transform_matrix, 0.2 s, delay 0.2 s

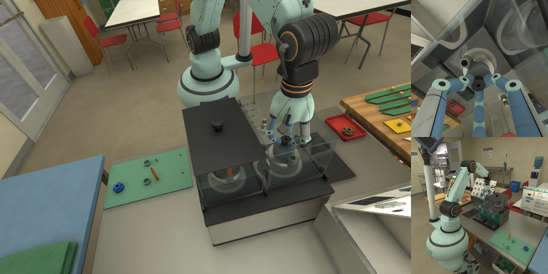R 539 95 1011, 0 0 -100, -94 -35 0, 21, tips 0 -20 146, 15 8 146, -16 9 146. Base. Camera 868 -132 1418, -71 5 -70, 21 97 -15
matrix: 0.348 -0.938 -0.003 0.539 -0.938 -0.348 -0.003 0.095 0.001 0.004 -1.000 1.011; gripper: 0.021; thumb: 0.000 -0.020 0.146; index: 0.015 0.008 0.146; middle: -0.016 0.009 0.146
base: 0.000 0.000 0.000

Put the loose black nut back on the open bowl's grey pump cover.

matrix: 0.389 -0.921 -0.003 0.540 -0.921 -0.389 -0.003 0.092 0.001 0.004 -1.000 1.011; gripper: 0.007; thumb: 0.000 -0.015 0.144; index: 0.012 0.004 0.144; middle: -0.012 0.005 0.144
